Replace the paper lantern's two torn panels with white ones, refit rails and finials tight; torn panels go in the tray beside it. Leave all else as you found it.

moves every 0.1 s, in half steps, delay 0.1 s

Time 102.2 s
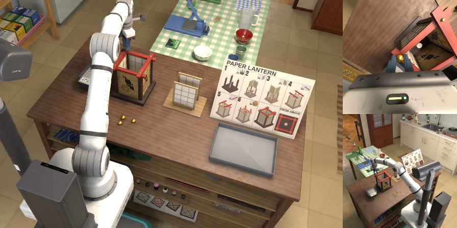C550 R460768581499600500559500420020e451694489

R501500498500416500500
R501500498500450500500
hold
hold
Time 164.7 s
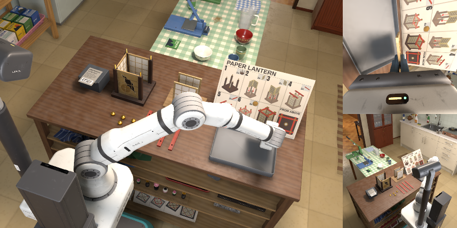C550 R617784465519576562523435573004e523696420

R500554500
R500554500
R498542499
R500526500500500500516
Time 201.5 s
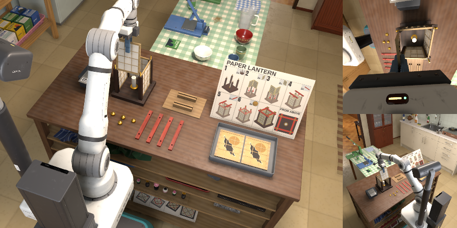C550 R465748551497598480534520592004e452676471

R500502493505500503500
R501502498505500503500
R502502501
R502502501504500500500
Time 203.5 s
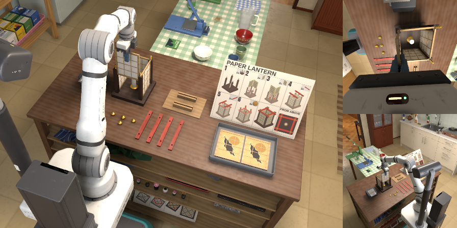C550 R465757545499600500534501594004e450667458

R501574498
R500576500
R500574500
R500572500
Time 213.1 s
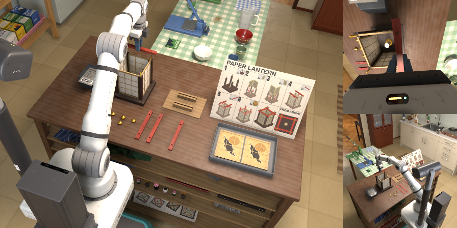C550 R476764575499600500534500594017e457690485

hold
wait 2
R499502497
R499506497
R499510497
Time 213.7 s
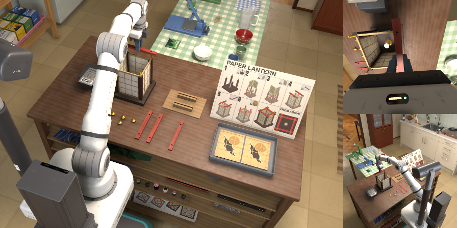C550 R476765575499600500534500594017e458690485

R500512500
R500512500
R500510500
R500510500
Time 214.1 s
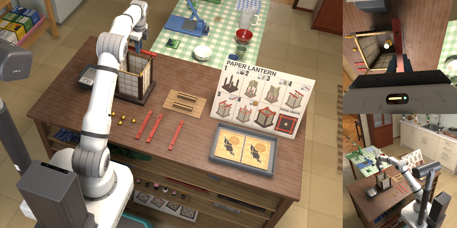C550 R476767575499600500534500594017e458690485

R500512500
R500512500
R500512500
R499512497
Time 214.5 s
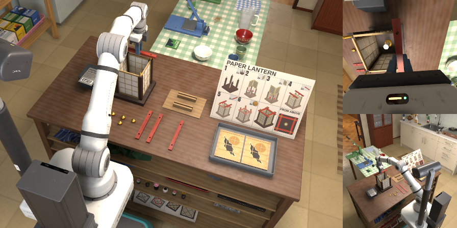C550 R476770575499600500534500594017e458691486

R499512497
R500510500
R500510500
R500510500
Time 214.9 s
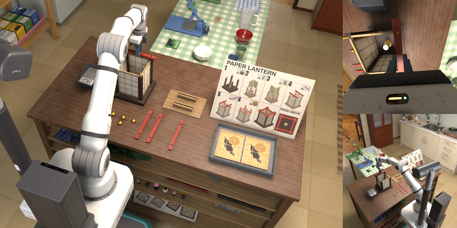C550 R476772575499600500534500594017e458691486

R500510500
R500508500
hold
hold
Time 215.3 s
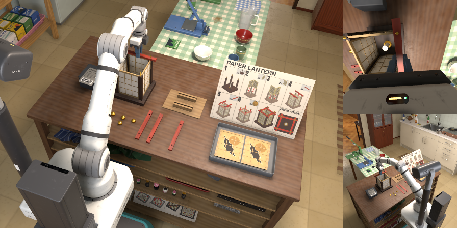C550 R476774575499600500534500594017e458692486

R498500499500500500523
hold
hold
hold
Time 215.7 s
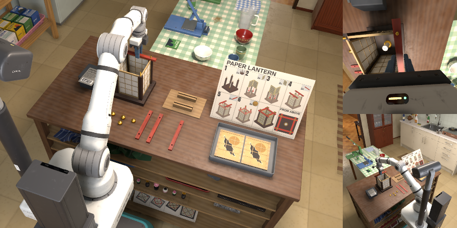C550 R476775575500600500534500594026e458692486

hold
hold
R501496498
R501480498
R501462498
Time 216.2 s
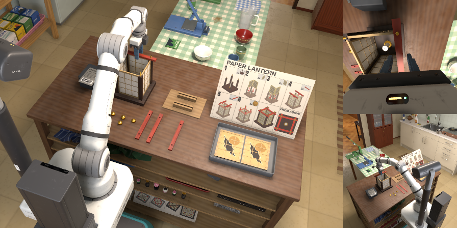C550 R476774575500600500534500594040e458691486

R504450493
R511454483500496500500
R526468455500486500500
R540482424500472500500
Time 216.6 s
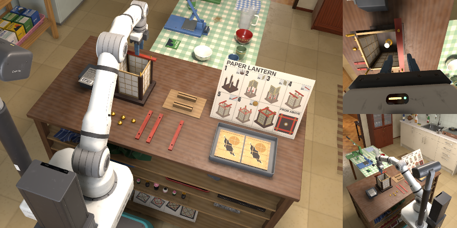C550 R477766574500600500534500594040e458689484

R556498396500454500500
R563510384500442500500
R565522380500436500500
R565526380500434500500
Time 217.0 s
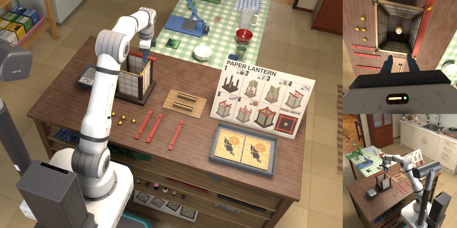C550 R487765555499600500506500600040e461677470

R565532380498434499500
R565536380498434499500
R563540384498434499500
R565544385498434499500
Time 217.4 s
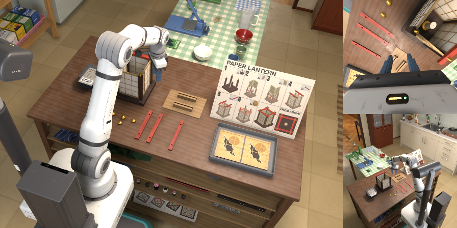C550 R500771531499600500461499592040e464669456

R563550388498434499500
R562556390498434499500
R559562393500434500500
R556570398500438500500
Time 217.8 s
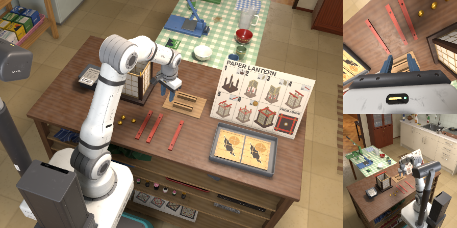C550 R513781508499600500424499565040e469666448

R548580412498454499500
R539588430498472499500
R524582458499488497500
R512568481
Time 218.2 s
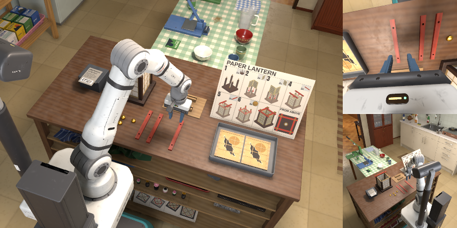C550 R523797490499600500407499536040e479669446

R502544497
R500526500500500500500
hold
hold
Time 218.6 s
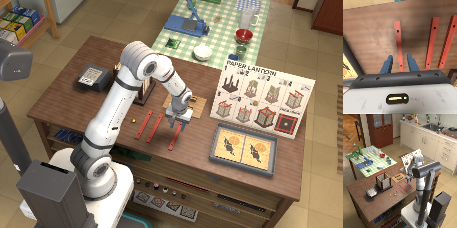C550 R525807488500600500406500535040e484673450

R500500500
hold
hold
R500518500
R502536501
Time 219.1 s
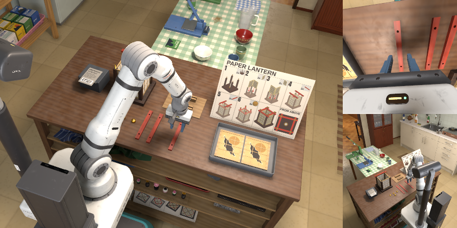C550 R525808488500600500406500535040e484673450

R502552501
R502552501
R500542500
R500526500
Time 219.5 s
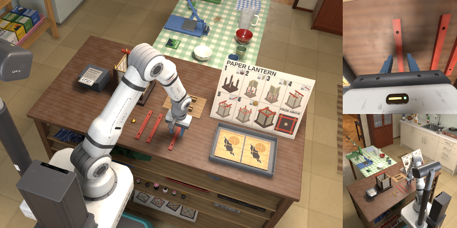C550 R525818488499600500406500535040e489678454

hold
hold
hold
R500500500500500500460
hold
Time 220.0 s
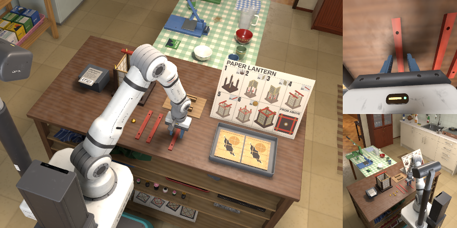C550 R525820488500600500406500535040e491680456

hold
hold
hold
hold
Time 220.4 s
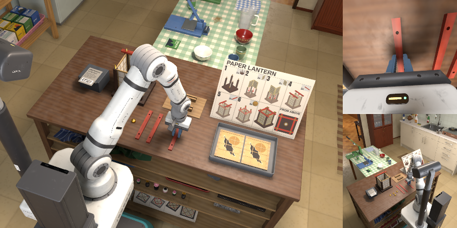C550 R525820488500600500406500535017e491680456

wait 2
R500482500
R499464502
R490446508
R479436518
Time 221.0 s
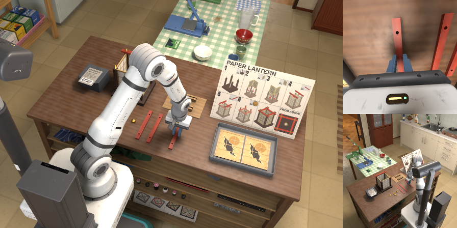C550 R525817488500600500406500535017e489678454

R462424535
R445416551
R433414562500508500500
R430416567499520502500
